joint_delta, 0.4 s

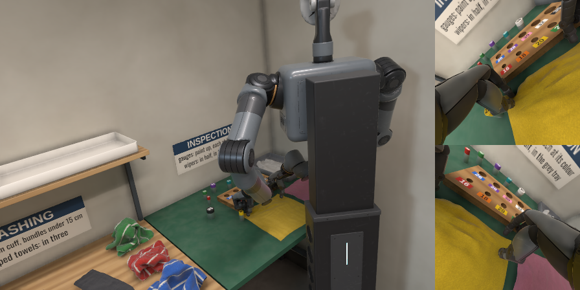R joints 26 16 -97 95 -13 -63 78, 283 145 23, -1 -1 -100, 82 57 -1, 19, tips 17 22 123, 26 71 125, 6 44 75, -13 40 67. L joints -61 32 -24 115 -53 -38 99, 169 304 16, 0 0 -100, -82 -57 0, 0, tips 17 -32 123, 24 -48 124, 6 -45 63, -14 -43 57. Torso joints 788. Base. Camera -1007 341 770, 94 4 -34, -1 -99 -13

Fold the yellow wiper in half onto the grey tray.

R495502497497493503503499t500500500i500499500m500500500r500500500 L502499500497500501500500t501493498i499506497m500500500r500500500 B500500500
